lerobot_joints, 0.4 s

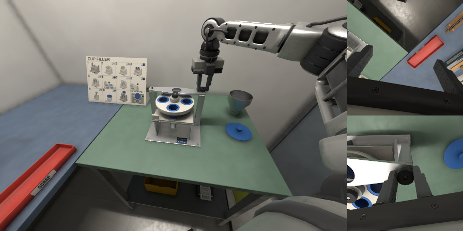R joints 114 50 -109 79 -76 93 45, 509 -325 222, 1 0 -100, -30 -95 0, 28. L joints -14 143 63 94 -32 111 -127, 288 184 475, 0 0 -100, 0 100 0, 110. Torso joints 425. Base. Head -22 40. Camera 120 -32 458, 71 -28 -64, -37 -93 0
{"right_j1.pos": 114.4, "right_j2.pos": 49.9, "right_j3.pos": -108.5, "right_j4.pos": 79.1, "right_j5.pos": -75.5, "right_j6.pos": 92.7, "right_j7.pos": 44.8, "right_grip.pos": 26, "left_j1.pos": -14.5, "left_j2.pos": 142.7, "left_j3.pos": 62.8, "left_j4.pos": 94.1, "left_j5.pos": -31.6, "left_j6.pos": 110.6, "left_j7.pos": -126.9, "left_grip.pos": 100, "t1.pos": 425.5, "forward.pos": 0.0, "left.pos": 0.0, "turn_left.pos": 0.0, "pan.pos": -21.7, "tilt.pos": 40.0}

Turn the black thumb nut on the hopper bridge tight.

{"right_j1.pos": 116.6, "right_j2.pos": 49.6, "right_j3.pos": -112.1, "right_j4.pos": 79.7, "right_j5.pos": -73.3, "right_j6.pos": 91.5, "right_j7.pos": 94.1, "right_grip.pos": 20, "left_j1.pos": -14.4, "left_j2.pos": 142.5, "left_j3.pos": 62.8, "left_j4.pos": 94.2, "left_j5.pos": -31.6, "left_j6.pos": 110.6, "left_j7.pos": -126.8, "left_grip.pos": 100, "t1.pos": 425.4, "forward.pos": 0.0, "left.pos": 0.1, "turn_left.pos": 0.0, "pan.pos": -21.7, "tilt.pos": 40.0}
